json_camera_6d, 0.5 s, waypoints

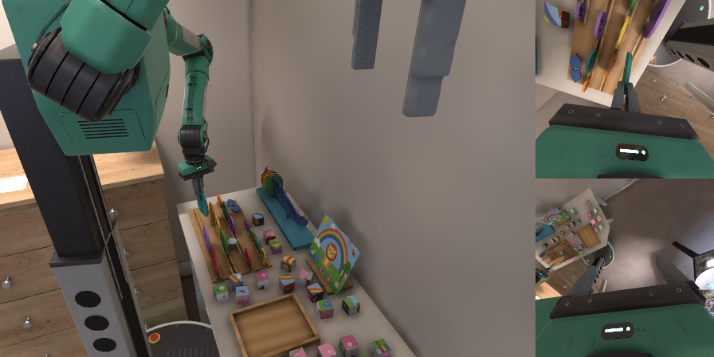R 97 -85 309, 2 86 52, 11 51 -85, 110. L -239 46 1331, 1 86 52, -82 31 -48, 5. Base. Camera 889, -2 -86 -52
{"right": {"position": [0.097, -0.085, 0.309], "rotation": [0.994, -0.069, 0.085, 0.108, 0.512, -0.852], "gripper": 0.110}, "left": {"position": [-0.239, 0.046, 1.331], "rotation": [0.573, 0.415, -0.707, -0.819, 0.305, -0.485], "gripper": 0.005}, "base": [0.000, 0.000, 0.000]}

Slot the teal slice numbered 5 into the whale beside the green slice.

{"right": {"position": [0.097, -0.085, 0.309], "rotation": [0.994, -0.068, 0.085, 0.108, 0.513, -0.852], "gripper": 0.110}, "left": {"position": [-0.155, -0.045, 1.335], "rotation": [0.902, 0.211, -0.377, -0.432, 0.470, -0.770], "gripper": 0.000}, "base": [0.000, 0.000, -0.001]}
